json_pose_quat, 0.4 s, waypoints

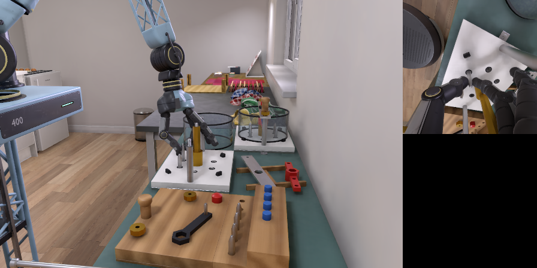R 493 248 77, 17 -12 -98, 91 40 11, 5, tips 0 -15 175, 30 95 176, 0 14 178, -30 99 175. Camera 731 -689 406, -18 94 -29, 98 18 -1
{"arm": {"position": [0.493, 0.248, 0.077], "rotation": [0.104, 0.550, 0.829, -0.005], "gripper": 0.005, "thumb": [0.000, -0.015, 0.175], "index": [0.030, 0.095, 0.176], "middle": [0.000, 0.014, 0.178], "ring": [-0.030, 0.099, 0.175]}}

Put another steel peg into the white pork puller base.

{"arm": {"position": [0.493, 0.247, 0.061], "gripper": 0.000, "thumb": [0.000, 0.001, 0.168], "middle": [0.000, -0.012, 0.165]}}
